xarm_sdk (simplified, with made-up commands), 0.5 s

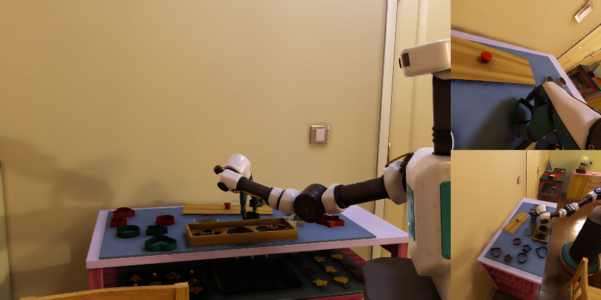R 559 -549 47, 1 0 -100, -37 -93 -1, 34, tips 15 13 124, 15 79 125, 6 43 69, -10 40 62, -21 39 56. Base. Camera 254 963 532, 25 -95 -16, -97 -26 0
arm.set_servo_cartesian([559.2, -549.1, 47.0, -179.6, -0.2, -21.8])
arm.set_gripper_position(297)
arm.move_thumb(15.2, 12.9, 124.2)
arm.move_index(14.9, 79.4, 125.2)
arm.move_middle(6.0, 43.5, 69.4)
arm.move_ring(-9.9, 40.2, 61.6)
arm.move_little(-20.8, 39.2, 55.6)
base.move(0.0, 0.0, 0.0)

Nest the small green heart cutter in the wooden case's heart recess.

arm.set_servo_cartesian([552.2, -534.0, 86.4, -180.0, 0.0, 1.5])
arm.set_gripper_position(164)
arm.move_thumb(15.2, 17.6, 123.7)
arm.move_index(15.2, 73.7, 124.8)
arm.move_middle(6.0, 43.5, 66.4)
arm.move_ring(-9.9, 41.2, 59.6)
arm.move_little(-20.8, 40.2, 54.3)
